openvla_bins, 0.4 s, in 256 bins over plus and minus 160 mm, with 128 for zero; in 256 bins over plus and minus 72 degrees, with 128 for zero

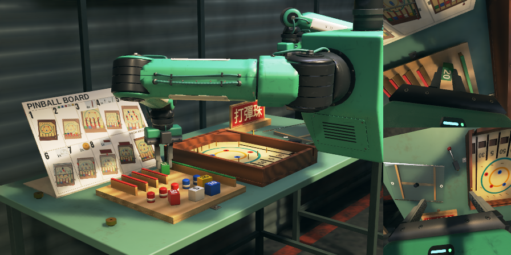R 364 -195 1934, 2 97 24, -67 19 -72, 110. L -87 116 1643, 2 97 24, 96 -9 28, 25. Base. Camera 519, -2 -97 -23

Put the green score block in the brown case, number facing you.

128 128 128 128 128 128 255 129 122 127 128 128 128 0 128 128 128
